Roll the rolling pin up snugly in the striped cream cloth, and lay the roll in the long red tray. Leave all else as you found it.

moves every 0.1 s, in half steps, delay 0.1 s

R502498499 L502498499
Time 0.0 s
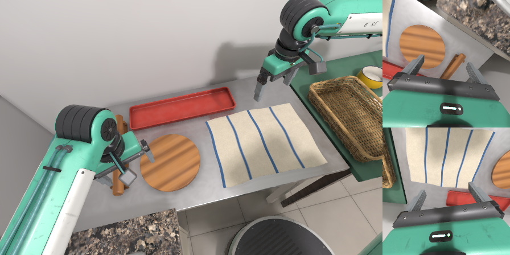C558 R555613348500600500414500449110e647569356 L451621289500600500414500448110e439581197

B500500494
B500500479
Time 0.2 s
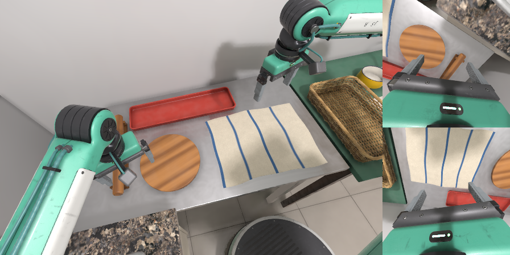C558 R555613348500600500414500449110e647569356 L451621289500600500414500448110e439581197

B500500462
B500500452
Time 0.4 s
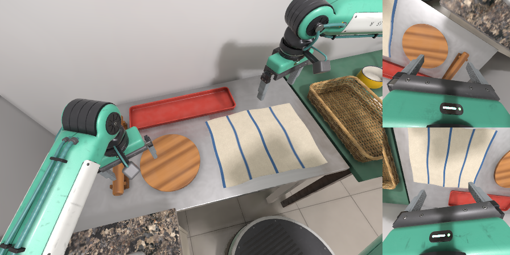C558 R560613349500600500412500453110e651569355 L454622295500600500412501452110e439581202

B500500453
B500500465
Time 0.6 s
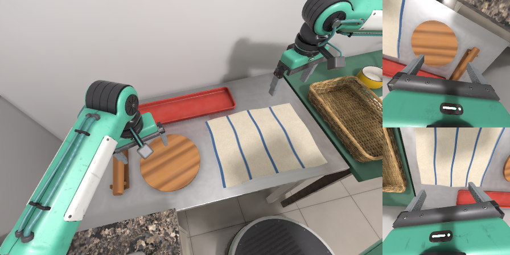C558 R571613352500600500409500460110e661569351 L461621306500600500409500458110e438581213

R500498496 L500498496 B500500483
hold
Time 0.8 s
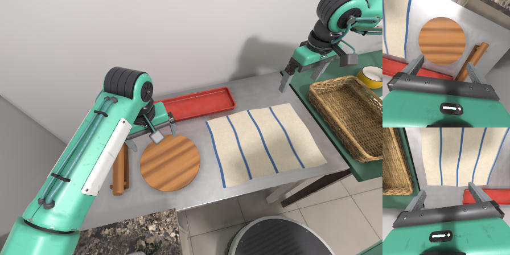C558 R578613354500600500407500464110e668569347 L465621312500600500407500463110e439581222

hold
hold
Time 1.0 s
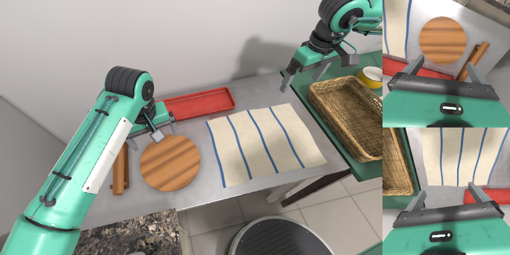C558 R577613353500600500407500464110e669569347 L465621312500600500407500463110e439581223

hold
R513504486500514500494 L485504506500502500497
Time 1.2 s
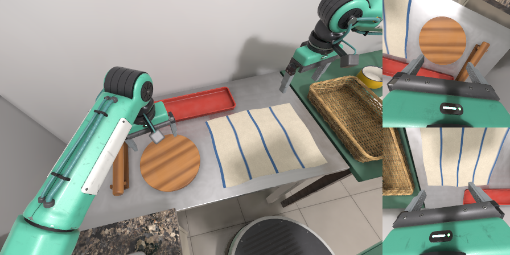C558 R577613353500600500407500464110e669569347 L465621312500600500407500463110e439581223

R520510473500528500488 L463512511500502500492
R523512467500534500500 L441522516500504500500
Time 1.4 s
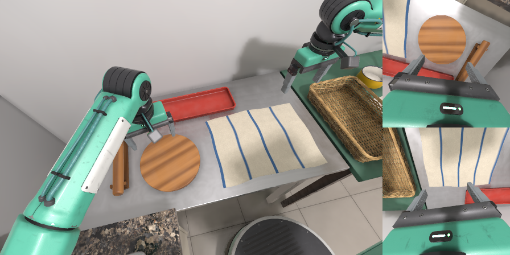C558 R579613352500600500405500470098e670569346 L463622313500600500407500463102e439581223

R525512466500536500494 L425528522500506500495
R526512468500536500500 L416532525501506502500
